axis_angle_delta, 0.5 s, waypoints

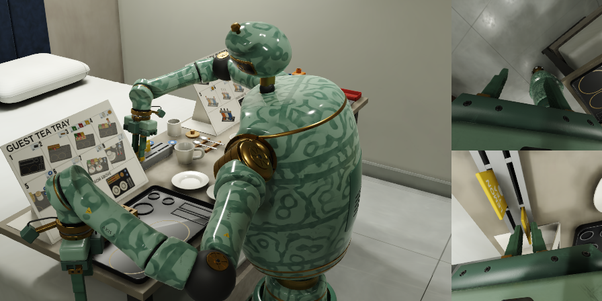R 613 -259 69, 5 19 -98, -97 25 0, 17. L 329 531 198, 0 0 -100, 38 -93 0, 70. Base. Camera -199 1261 903, 28 -85 -44, -95 -31 0

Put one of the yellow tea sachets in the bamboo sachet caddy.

right position: 0.1 0.0 2.0; gripper: 0.0
left position: 0.0 0.0 0.0
base: 0.0 0.0 0.0
